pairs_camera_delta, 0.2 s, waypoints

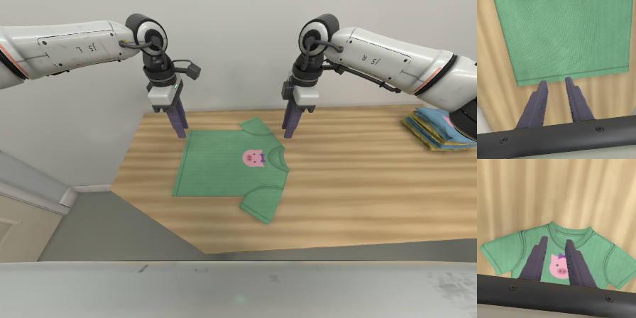R 163 -97 532, 0 59 80, 1 80 -59, 33. L -186 -98 532, 0 59 81, 1 81 -59, 33. Base. Head 0 54. Camera 1265, 0 -59 -81

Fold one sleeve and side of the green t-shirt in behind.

R: position x=-8 y=-1 z=+33 rotation rx=+1.0 ry=-0.4 rz=-0.1 | L: position x=-4 y=-1 z=+34 rotation rx=+0.4 ry=+0.0 rz=+0.0 | base forward=+0 left=+0 turn_left=+0.1 | head pan=+0.1 tilt=+0.0
